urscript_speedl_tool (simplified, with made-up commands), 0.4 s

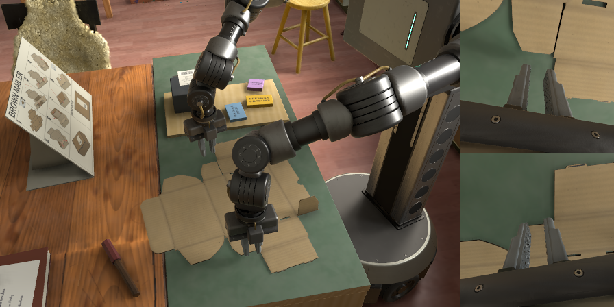R -102 865 937, 0 100 3, 90 -1 43, 19. L 15 868 594, 1 100 -2, 97 0 23, 19. Base. Camera 1670, -3 69 73, 100 4 0

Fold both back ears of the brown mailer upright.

right: speedl(in_tool([0.008, -0.015, 0.006, 0.00, 0.01, -0.01]), a=5)
right: rq_move(212)
left: speedl(in_tool([-0.006, -0.016, 0.005, 0.01, -0.01, 0.04]), a=5)
left: rq_move(212)
set_base([0.000, 0.000, 0.000])
